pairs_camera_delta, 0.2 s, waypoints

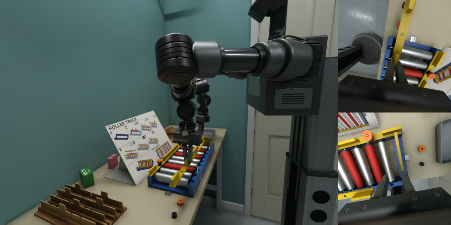R 197 127 1051, -4 98 21, 40 -18 90, 34. L 78 195 703, 4 98 18, -91 -4 41, 7. Base. Camera 452, -5 -98 -18

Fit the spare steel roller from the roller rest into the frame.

R: position x=+32 y=-10 z=+52 rotation rx=-1.1 ry=+0.6 rz=-2.8 | L: position x=+38 y=-11 z=+50 rotation rx=+0.2 ry=+0.2 rz=-0.3 grip=-7 | base forward=+0 left=+0 turn_left=+0.0
